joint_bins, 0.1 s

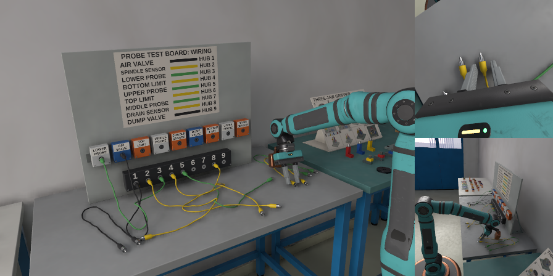R joints 24 -3 115 7 93 14, 478 -155 15, -35 28 -89, 62 78 0, 30. Base. Camera 12 948 582, 61 -74 -30, -78 -62 -5

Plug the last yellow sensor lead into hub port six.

128 128 128 128 128 128 1 128 128 128
